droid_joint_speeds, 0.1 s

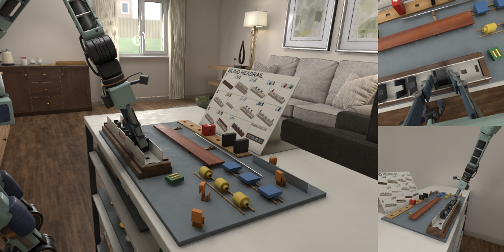R joints 33 37 -27 111 59 35 -93, 391 -393 83, 34 -6 -94, -17 -99 0, 46. Torso joints 394. Base. Camera -3 -1137 371, 60 75 -28, 79 -62 2

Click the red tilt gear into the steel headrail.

[-0.30, -0.17, -0.33, -0.09, -0.24, 0.26, 0.35, 0.67, -0.001, 0.000, 0.000, 0.00]
